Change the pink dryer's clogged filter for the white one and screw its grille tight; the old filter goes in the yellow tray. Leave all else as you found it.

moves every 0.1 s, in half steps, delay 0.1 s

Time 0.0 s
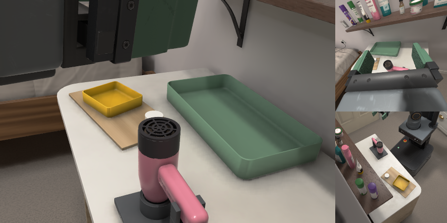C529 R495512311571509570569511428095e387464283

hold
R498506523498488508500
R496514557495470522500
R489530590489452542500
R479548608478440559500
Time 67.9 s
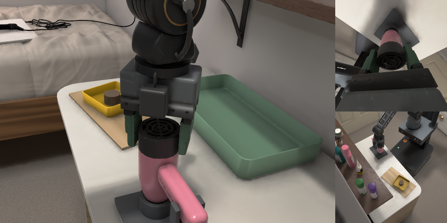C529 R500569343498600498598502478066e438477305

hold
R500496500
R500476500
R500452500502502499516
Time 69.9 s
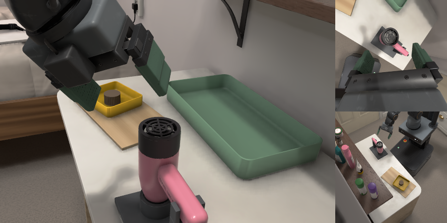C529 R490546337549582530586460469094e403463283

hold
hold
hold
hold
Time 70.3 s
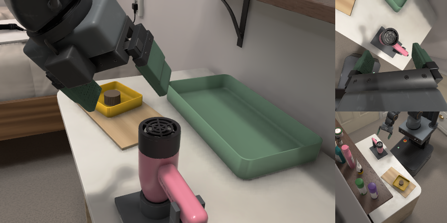C529 R490546337549582530586460469094e403463283

hold
hold
hold
hold
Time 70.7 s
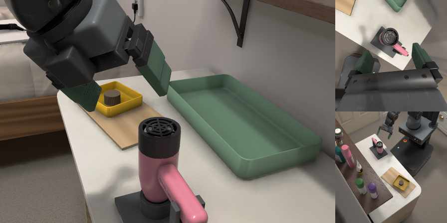C529 R490546337549582530586460469094e403463283

done
